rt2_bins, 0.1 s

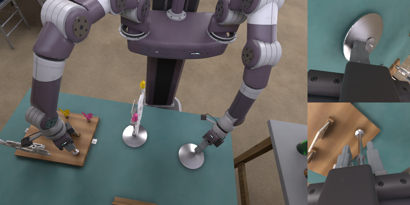R 475 -436 132, 0 0 -100, 77 63 0, 32. L 466 110 27, 38 -54 -75, 43 -62 66, 0. Base. Camera 725 -154 829, -54 7 -84, 2 100 6

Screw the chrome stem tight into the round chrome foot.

0 128 128 128 128 128 128 167 128 128 128 128 128 128 254 128 128 128
